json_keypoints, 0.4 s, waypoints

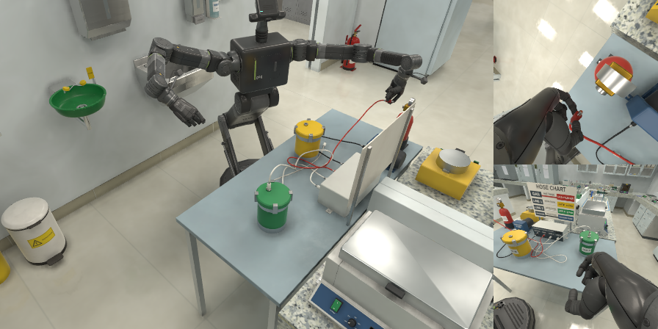R 400 -471 310, -18 49 -85, 94 34 0, 15, tips 18 26 107, 17 68 108, 6 44 75, -10 40 66, -21 39 59. L 478 478 217, -6 -69 -72, 28 -71 65, 2, tips 17 -34 106, 21 -57 109, 7 -45 63, -10 -44 55, -23 -42 51. Base. Camera 1627 -799 1126, -70 31 -64, 40 91 0
{"right": {"points": [421.6, -530.7, 412.0, 383.1, -477.5, 310.0, 416.1, -465.5, 309.9], "thumb": [17.5, 25.9, 106.7], "index": [17.2, 68.5, 108.2], "middle": [6.4, 43.6, 74.8], "ring": [-9.8, 40.1, 66.2], "little": [-21.3, 39.0, 59.4]}, "left": {"points": [484.8, 560.8, 304.1, 481.1, 470.2, 224.7, 474.8, 486.0, 210.1], "thumb": [16.7, -34.1, 106.0], "index": [20.7, -57.5, 108.6], "middle": [6.7, -45.5, 62.6], "ring": [-9.9, -43.5, 55.2], "little": [-22.6, -42.4, 50.7]}, "base": [0.0, 0.0, 0.000]}

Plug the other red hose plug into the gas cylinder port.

{"right": {"points": [421.0, -530.6, 412.3, 382.6, -477.4, 310.3, 415.8, -465.3, 310.2], "thumb": [17.4, 26.1, 106.6], "index": [17.2, 68.4, 108.2], "middle": [6.4, 43.6, 74.7], "ring": [-9.8, 40.1, 66.0], "little": [-20.7, 39.1, 59.1]}, "left": {"points": [461.3, 550.6, 302.3, 446.3, 459.1, 225.5, 440.6, 473.2, 212.5], "thumb": [20.2, -53.2, 93.8], "index": [23.1, -37.6, 94.5], "middle": [6.8, -45.2, 61.8], "ring": [-10.0, -43.3, 55.4], "little": [-22.2, -42.4, 50.9]}}
